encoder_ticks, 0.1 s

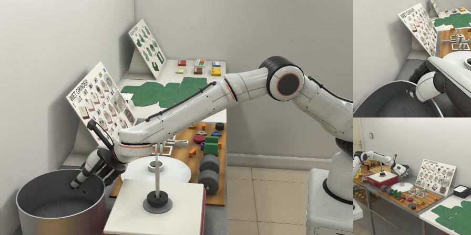R joints -29 47 69 -70 54 143, 862 291 853, 64 33 -70, 27 -94 -20, 0, tips 21 54 176, 29 71 176, 6 75 178, -17 73 173, -39 73 155. Torso joints 398. Base. Camera 267 1207 1541, 27 -87 -41, -95 -30 1
1714,2588,2836,1252,2659,3677,0,21,54,176,29,71,176,6,75,178,-17,73,173,-39,73,155,398,0,0,2048

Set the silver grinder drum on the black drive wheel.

1717,2587,2832,1269,2654,3670,0,25,86,162,28,59,170,7,64,172,-16,66,171,-39,73,155,398,0,0,2048
